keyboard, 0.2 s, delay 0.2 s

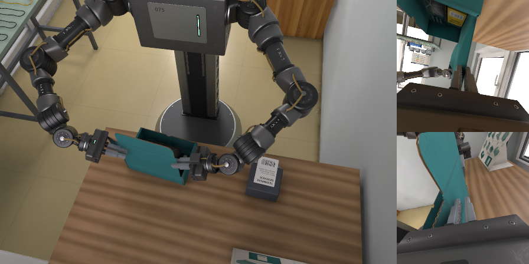R -321 1058 565, 92 34 -17, -19 1 -98, 9. L -130 1056 520, -92 35 19, -20 0 -98, 8. Base. Camera 1239, -4 85 52, 100 5 0

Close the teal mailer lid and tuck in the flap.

R> a17 r5 z2 L> x7
